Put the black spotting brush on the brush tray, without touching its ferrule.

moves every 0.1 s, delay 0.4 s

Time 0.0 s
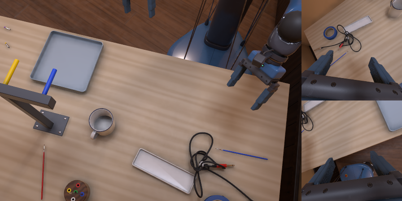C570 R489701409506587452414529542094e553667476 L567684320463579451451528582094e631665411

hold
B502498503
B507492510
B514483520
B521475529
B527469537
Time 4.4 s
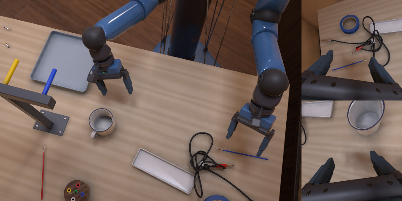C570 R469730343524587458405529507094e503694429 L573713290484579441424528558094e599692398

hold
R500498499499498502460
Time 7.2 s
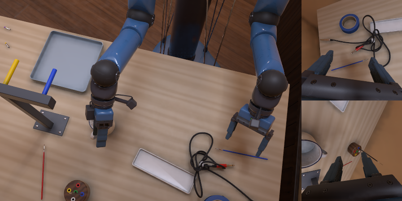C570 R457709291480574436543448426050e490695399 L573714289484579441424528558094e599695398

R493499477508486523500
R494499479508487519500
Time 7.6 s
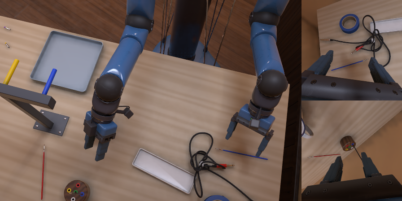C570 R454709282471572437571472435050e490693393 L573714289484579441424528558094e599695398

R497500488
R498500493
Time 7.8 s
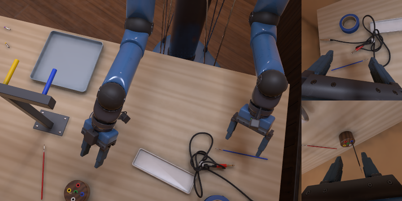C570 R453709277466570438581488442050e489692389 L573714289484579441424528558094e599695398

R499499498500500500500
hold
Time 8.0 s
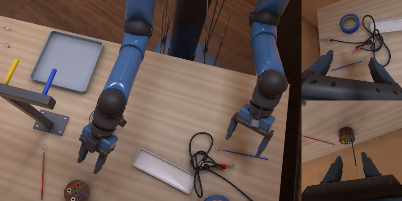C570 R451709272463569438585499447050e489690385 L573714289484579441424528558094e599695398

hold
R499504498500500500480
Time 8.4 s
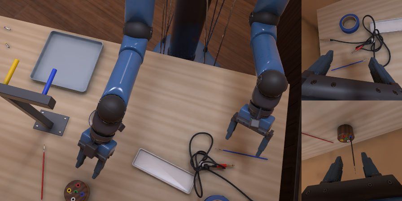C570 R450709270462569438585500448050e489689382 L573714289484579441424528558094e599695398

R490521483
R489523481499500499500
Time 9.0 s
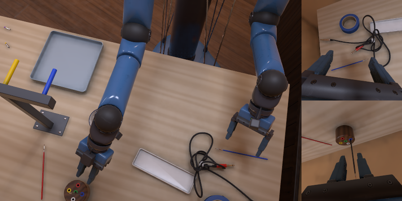C570 R447717264462569439585499447030e487687378 L573714289484579441424528558094e599695398

R496509492
R497507494
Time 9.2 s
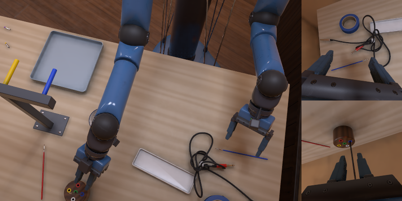C570 R445722260463569438585499447030e486685375 L573714289484579441424528558094e599695398

R497505496
hold
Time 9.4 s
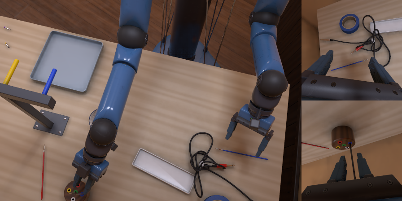C570 R443725257463569438585499447030e485683372 L573714289484579441424528558094e599695398

R500500500
R500500500500500500470
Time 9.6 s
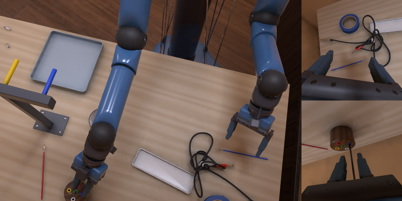C570 R442727255463569438585498447030e484681369 L573714289484579441424528558094e599695398

hold
hold
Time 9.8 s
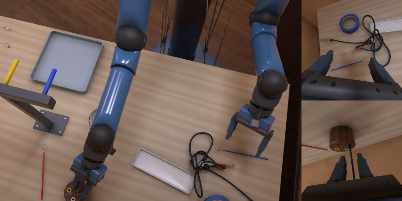C570 R441727255463569438585498447030e483680368 L573714289484579441424528558094e599695398

hold
hold
hold
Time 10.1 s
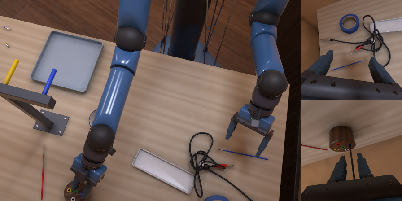C570 R441727254463569438585498447030e483680368 L573714289484579441424528558094e599695398

hold
hold
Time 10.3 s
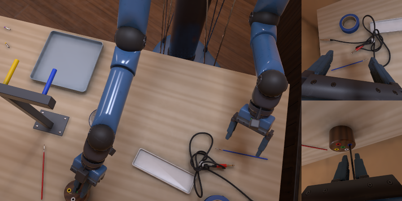C570 R441727254463569438585498447011e483680368 L573714289484579441424528558094e599695398

R500494501
R500488501
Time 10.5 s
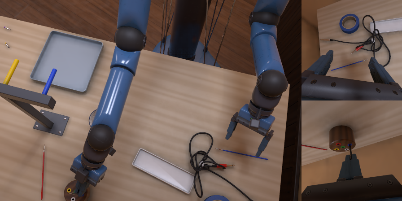C570 R441727254463569438585498447003e483680368 L573714289484579441424528558094e599695398

R500479500
R500472500
R500467500
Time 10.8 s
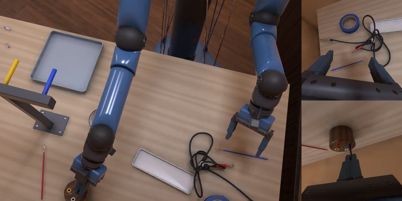C570 R441727255463569438585498447003e483680368 L573714289484579441424528558094e599695398

R500465501500501499500
R503466501496502492500
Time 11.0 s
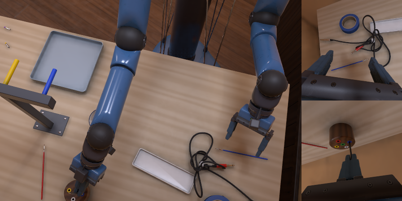C570 R441722255463569438585498447003e483680368 L573714289484579441424528558094e599695398

R508471501493504485500
R517486504491505479500
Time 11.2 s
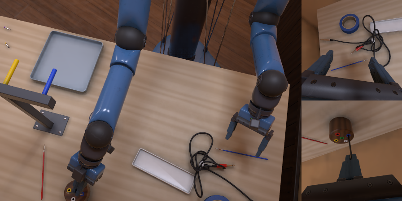C570 R441717255463569438585498447003e483680368 L573714289484579441424528558094e599695398

R527501506491506475500
R531511507492507473500
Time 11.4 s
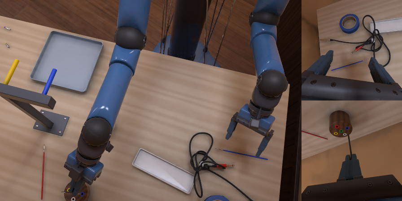C570 R442708255465570437584493446003e483680368 L573714289484579441424528558094e599695398

R532514507494507473500
R531515508497507472500
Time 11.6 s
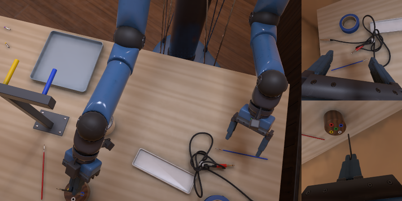C570 R444704255471570435581481444003e482680368 L573714289484579441424528558094e599695398

R531515508499506472500
R532515509501506472500
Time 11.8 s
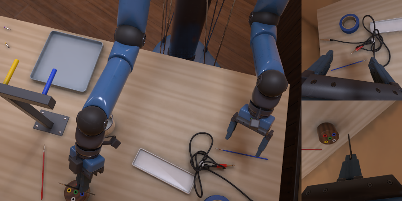C570 R451705257481570431572462442003e483682371 L573714289484579441424528558094e599695398

R532514509503507472500
R532512510506507473500
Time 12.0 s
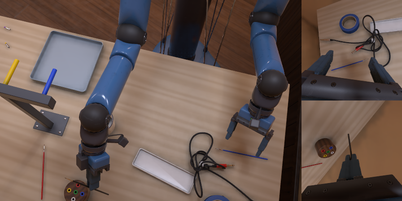C570 R458709258492570429559446440003e484684374 L573714289484579441424528558094e599695398

R533512510508507474500
R534510510509507474500
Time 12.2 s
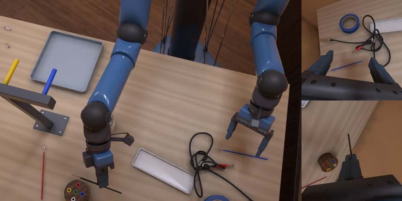C570 R464712260504571429544435438003e484686377 L573714289484579441424528558094e599695398

R533509511511507475500
R533507511514507476500
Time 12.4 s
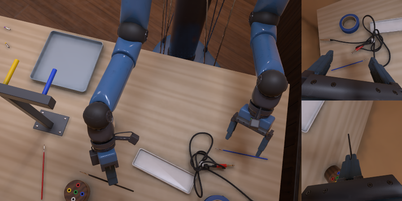C570 R471715262515571431525430433003e485687378 L573714289484579441424528558094e599695398

R533507512516507477500
R533507512517507478500
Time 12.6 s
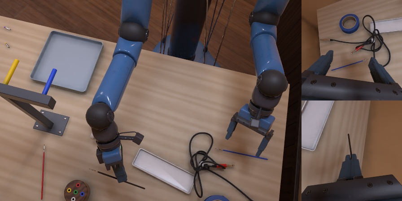C570 R479718264525571434508431428003e485687379 L573714289484579441424528558094e599695398

R533509512519507480500
R530513511520507482500
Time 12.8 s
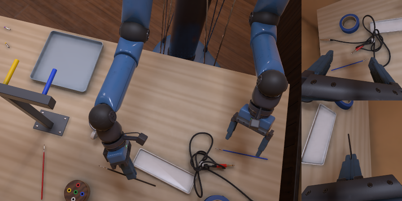C570 R486720267535571439491438422003e486687379 L573714289484579441424528558094e599695398

R526519510521507484500
R520522508520506487500
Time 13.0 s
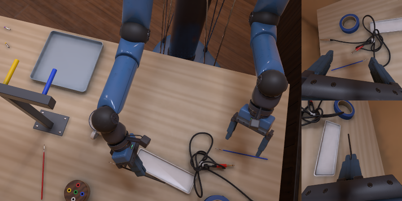C570 R494721269544572446477451416003e486687379 L573714289484579441424528558094e599695398

R512522506516505490500
R506519504509503495500
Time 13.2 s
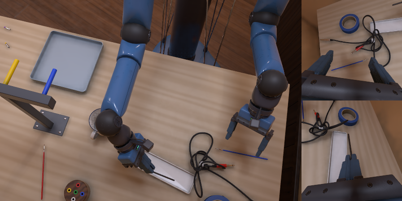C570 R501723272552572454466468412003e487686377 L573714289484579441424528558094e599695398

R502513502
R501507501
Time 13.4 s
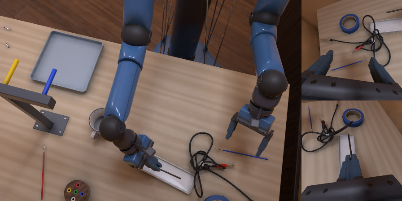C570 R506728274558572463459487410003e487685375 L573714289484579441424528558094e599695398

hold
hold
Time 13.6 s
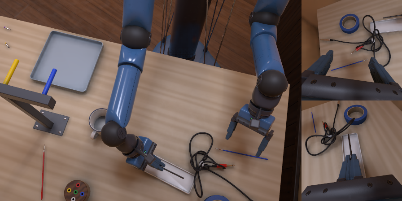C570 R508733275562572469455500411003e487683372 L573714289484579441424528558094e599695398

hold
R503503498
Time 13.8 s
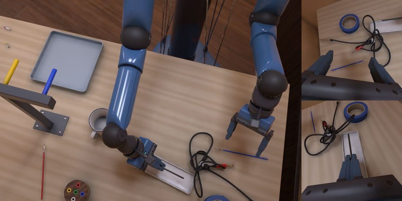C570 R509735275562572469455500411003e487683371 L573714289484579441424528558094e599695398

R506507496
R508510494
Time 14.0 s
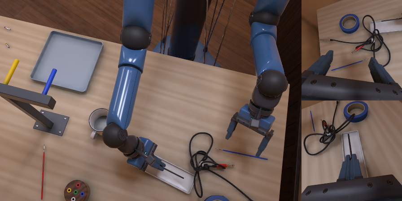C570 R509736275562572469455500411003e487683372 L573714290484579441424528558094e599695398

R509513494
R507514496
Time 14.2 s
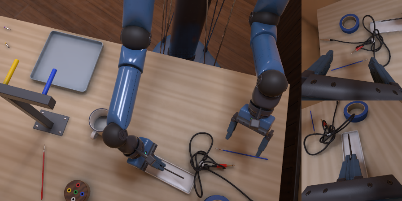C570 R509736275562572469455500411003e487683372 L573714289484579441424528558094e599695398

R505512498
R502510499
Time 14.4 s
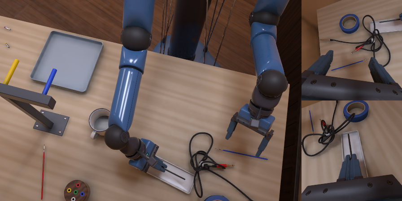C570 R511738274562572469455500411003e488682370 L573714289484579441424528558094e599695398

R501508499
R500506500
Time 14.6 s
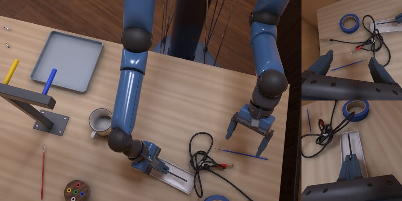C570 R513741273562572469455500411003e488681368 L573714289484579441424528558094e599695398

R500504500
R500502500
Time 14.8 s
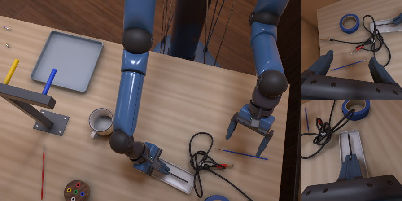C570 R513744272562572469455500411003e489680367 L573714289484579441424528558094e599695398

hold
hold
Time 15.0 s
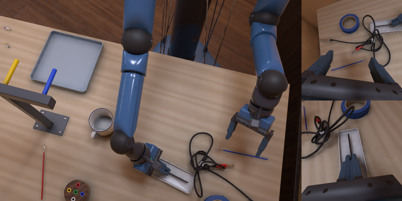C570 R514745272562572469455500411003e489680366 L573714289484579441424528558094e599695398

R500500500500500500519
hold
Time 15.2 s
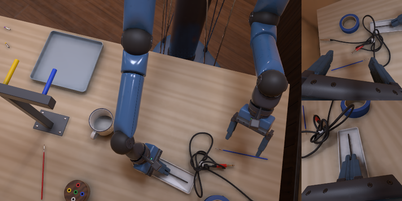C570 R513746272562572469455500411003e488679366 L573714289484579441424528558094e599695398

hold
hold
R500498500
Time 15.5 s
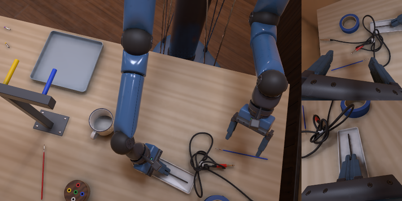C570 R513746272562572469455500411003e488679366 L573714289484579441424528558094e599695398

R500495501
R499490501
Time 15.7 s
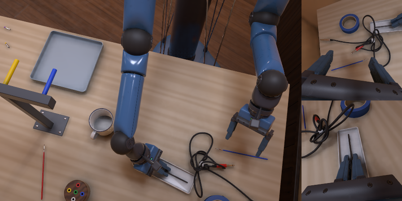C570 R514746272562572469455500411022e488679366 L573714289484579441424528558094e599695398

R497481502
R494473503500500500540
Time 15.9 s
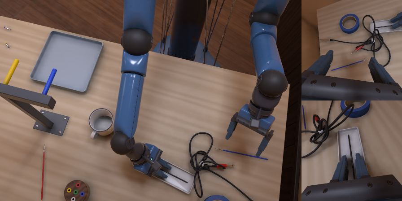C570 R513746272562572469455500411022e488679366 L573714289484579441424528558094e599695398

R491466505500500500540
R488461506500500499540
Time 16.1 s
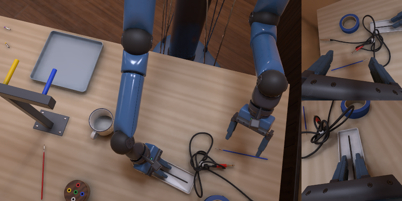C570 R513745272562572469455500411022e489679366 L573714289484579441424528558094e599695398

R487464507500500499540
R489470506500500500540
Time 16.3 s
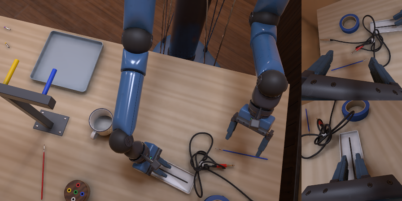C570 R513740273562572469455500411022e489681368 L573714289484579441424528558094e599695398

R493480504500500500529
R495488502
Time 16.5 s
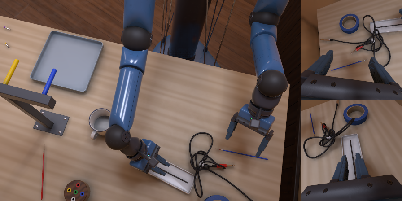C570 R510730274562572468455500411026e488683371 L573714289484579441424528558094e599695398

R498494501
hold
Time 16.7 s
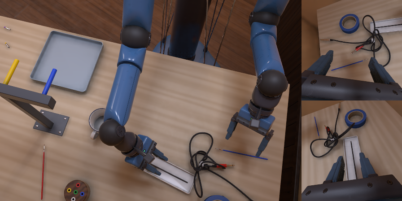C570 R507724275562572468454500411048e487683372 L573714289484579441424528558094e599695398

hold
hold
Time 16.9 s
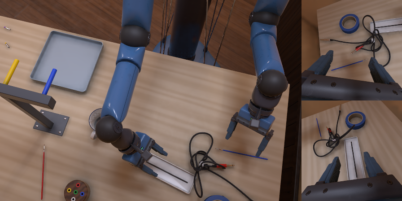C570 R506721276562572468454500411069e487684373 L573714289484579441424528558094e599695398

hold
hold
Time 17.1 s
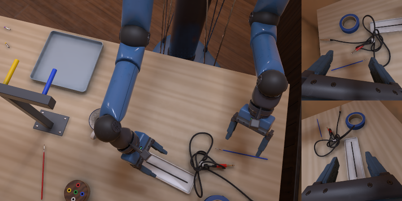C570 R506720276562572468454500411070e486684373 L573714289484579441424528558094e599695398

hold
hold
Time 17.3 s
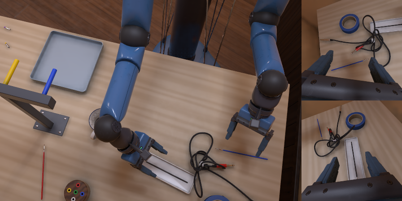C570 R506720276562572468454500411070e486684373 L573714289484579441424528558094e599695398

hold
hold
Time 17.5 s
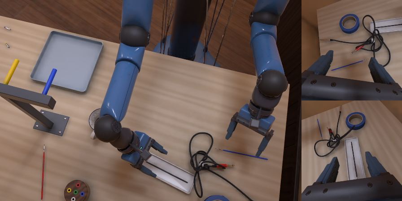C570 R506720276562572468455500411070e486684373 L573714289484579441424528558094e599695398

hold
hold
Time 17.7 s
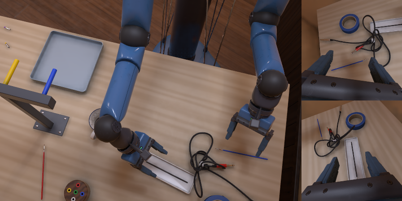C570 R506720276562572468455500411070e486684373 L573714289484579441424528558094e599695398

done
